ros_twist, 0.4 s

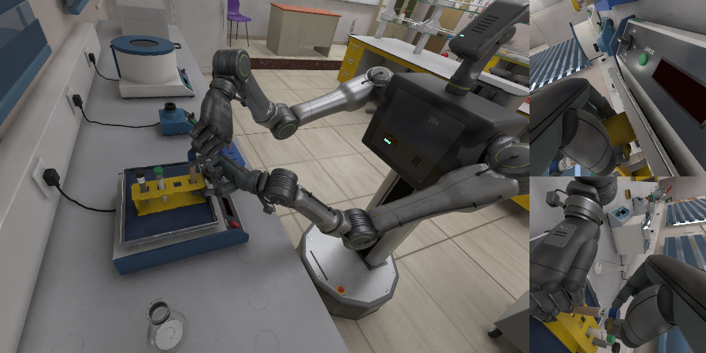R 850 -48 246, 66 3 -75, -9 100 -4, 7, tips 19 38 148, 19 72 149, 8 53 74, -12 51 67, -26 50 60. L 852 -54 132, 96 -7 -28, 8 100 0, 11, tips 19 -36 145, 20 -76 147, 7 -54 74, -12 -51 66, -26 -50 60. Camera 913 439 623, -36 -66 -66, -92 37 14

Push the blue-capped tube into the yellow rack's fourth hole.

right_twist: {linear: {x: 0.001, y: -0.003, z: -0.042}, angular: {x: 0.00, y: 0.00, z: 0.00}}
right_gripper: {position: 0.000}
right_thumb: {thumb_x: 0.000, thumb_y: 0.000, thumb_z: 0.000}
right_index: {index_x: 0.000, index_y: 0.000, index_z: 0.000}
right_middle: {middle_x: 0.000, middle_y: 0.000, middle_z: 0.000}
right_ring: {ring_x: 0.000, ring_y: 0.000, ring_z: 0.000}
right_little: {little_x: 0.000, little_y: 0.000, little_z: 0.000}
left_twist: {linear: {x: 0.000, y: 0.000, z: 0.000}, angular: {x: 0.00, y: 0.00, z: 0.00}}
left_gripper: {position: 0.000}
left_thumb: {thumb_x: 0.000, thumb_y: 0.000, thumb_z: 0.000}
left_index: {index_x: 0.000, index_y: 0.000, index_z: 0.000}
left_middle: {middle_x: 0.000, middle_y: 0.000, middle_z: 0.000}
left_ring: {ring_x: 0.000, ring_y: 0.000, ring_z: 0.000}
left_little: {little_x: 0.000, little_y: 0.000, little_z: 0.000}
